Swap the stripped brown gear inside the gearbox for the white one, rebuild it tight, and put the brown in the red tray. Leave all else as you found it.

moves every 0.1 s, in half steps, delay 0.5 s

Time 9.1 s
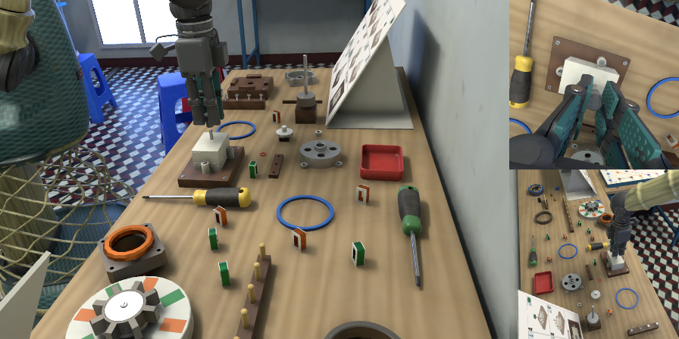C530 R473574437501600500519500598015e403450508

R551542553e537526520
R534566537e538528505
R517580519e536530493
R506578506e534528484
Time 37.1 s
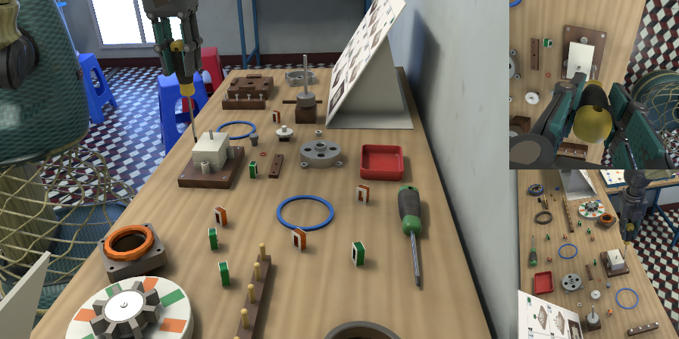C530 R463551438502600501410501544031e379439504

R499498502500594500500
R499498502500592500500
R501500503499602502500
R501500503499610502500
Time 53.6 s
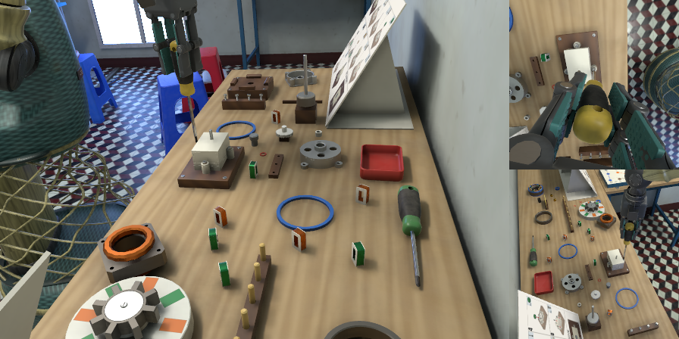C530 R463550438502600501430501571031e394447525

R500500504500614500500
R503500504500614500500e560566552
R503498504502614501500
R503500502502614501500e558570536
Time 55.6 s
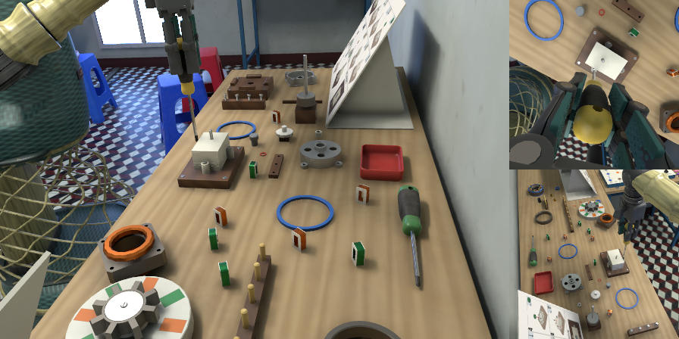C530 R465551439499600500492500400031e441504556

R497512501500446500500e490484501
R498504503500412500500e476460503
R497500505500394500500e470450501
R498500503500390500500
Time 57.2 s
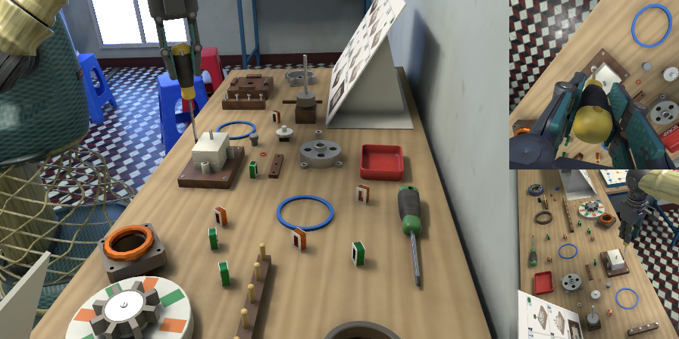C530 R463553440502600498589500545031e419472550

R500502496502386501500e441442429
R500502496502386501500
R501502498500386500500e437450419
R501500498500384500500
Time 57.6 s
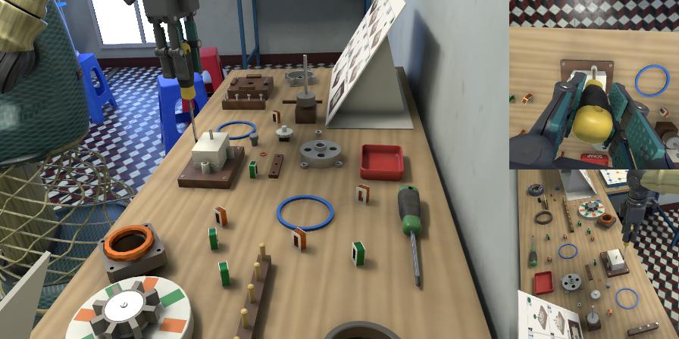C530 R463552439503600499524501597031e407458540

R501498498500384500500e436460410
R503496499502388501500
R503492499502412501500e450478424
R500490500500446500500e468488455
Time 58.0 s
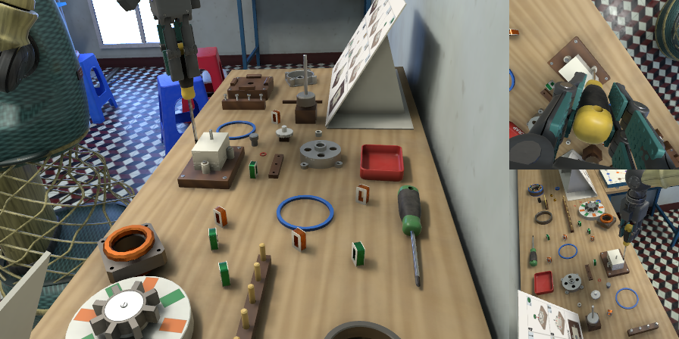C530 R463552438502600500442501582031e394447524

R499490502501470498500e480492475
R499488502500480500500e485494485
R500488500500494500500e493498496
R500490500500510500500e503502511
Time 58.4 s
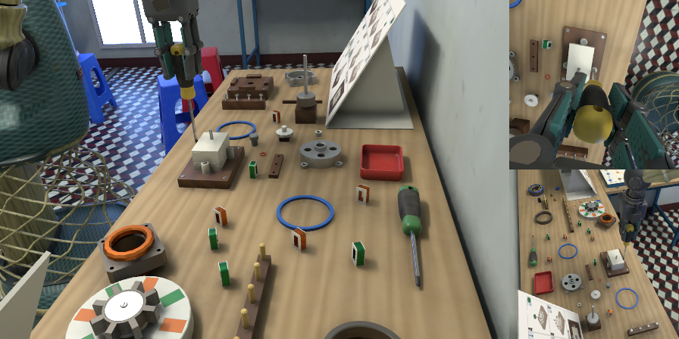C530 R464552438501600501401501512031e381440506

R499488502500532500500e530512553
R499482502500554500500e546518583
R501478503500572500500e549524584
R498476499499586502500e549528577
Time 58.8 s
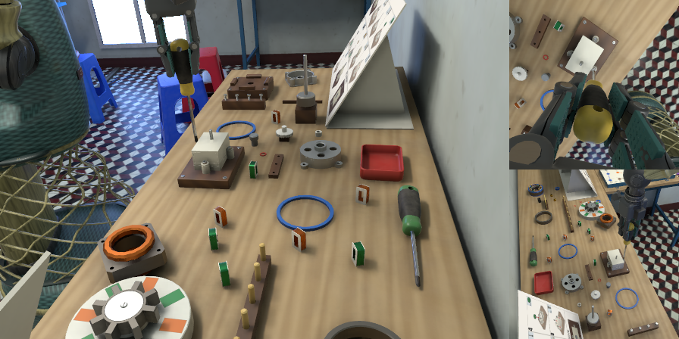C530 R464550438501600501401501489031e378438502

R499484493499598502500e556534572
R506492490499604502500e568544567
R507498488499602502500e562542548
R505500487499598502500
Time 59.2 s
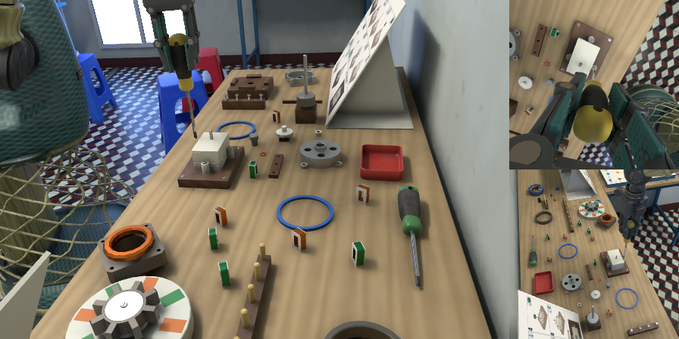C530 R464547438502600501402502519031e386442516

R503498486500596500500
R506498485498602499500e564552538
R508500486499608502500e570560539
R508502486499610502500e569564532
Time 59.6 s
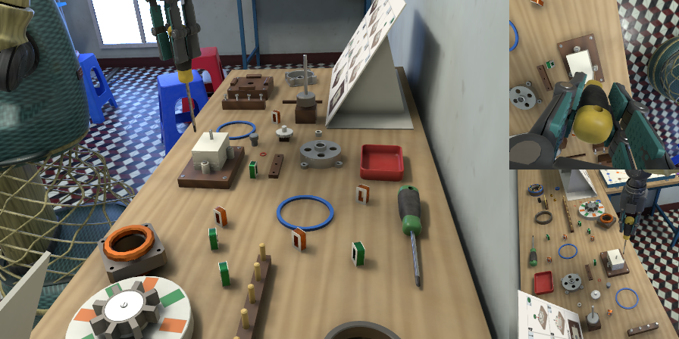C530 R464544436502600500440501580031e398450529

R506500485499612502500e563564526
R506498485500612500500e560562520
R506498485500612500500e558562514
R506500485500610500500e556562510
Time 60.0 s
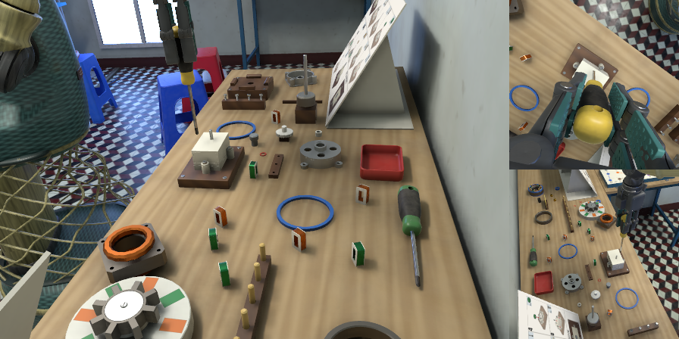C530 R465544433502600499511500599031e411460537

R505500487500610500500e552560506
R506500485500612500500e549560502
R506500485500612500500e547558498
R506500485500610500500e542556494
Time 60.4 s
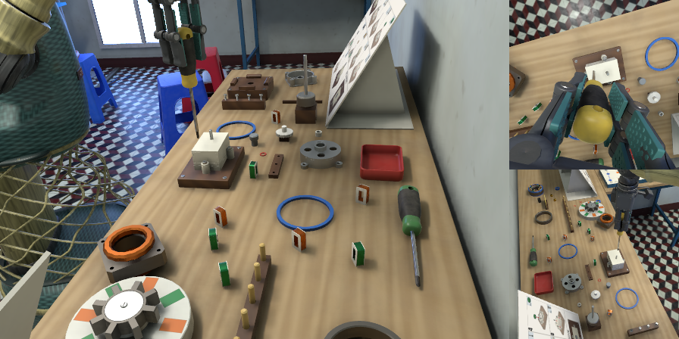C530 R467544430500600499581500559031e424474541

R505500487498606499500e539554492
R505500487498596499500e534550492
R503502490500584500500e528542490
R501510494500570500500e522536494
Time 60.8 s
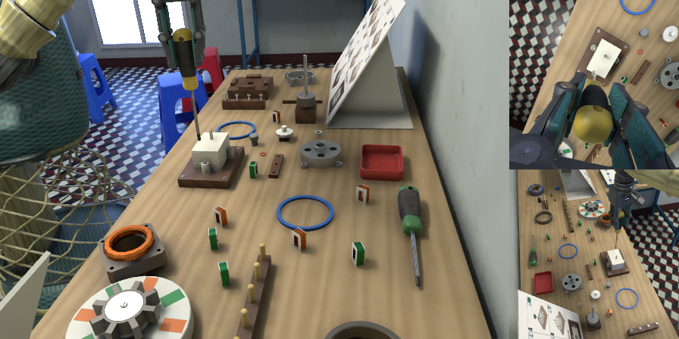C530 R468544427500600499598500480031e435487542

R500516496500558500500e520534497
R500518500500554500500e519534499
R500518500500550500500e516532500
R498518499500546500500e514530499
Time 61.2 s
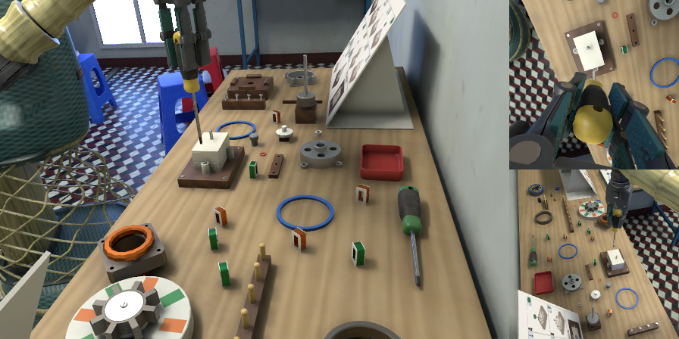C530 R470544424500600499557500418031e443498540

R498516499500540500500
R500510500500528500500
R500506500500516500500
hold
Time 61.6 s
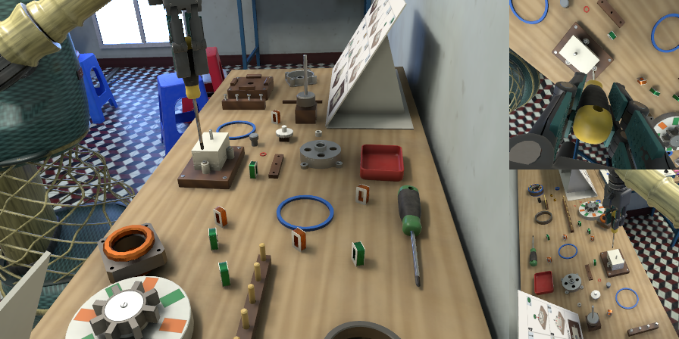C530 R470548423500600500517500401031e447505540

R500500500500502500500
hold
R499498502
hold
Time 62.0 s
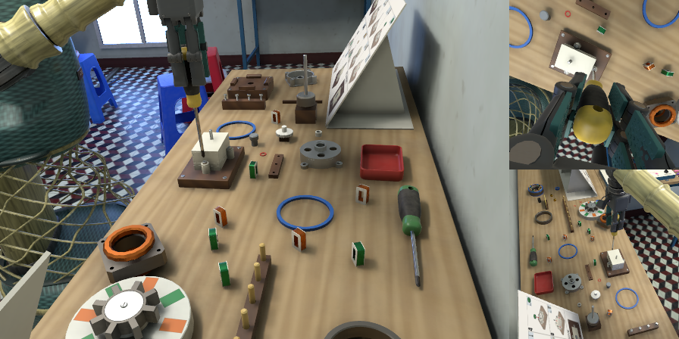C530 R470551423499600500491500400031e448509540

hold
R499498502
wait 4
R500506500498494499500
R500514500498482499500
R499512502500448500500e493486505
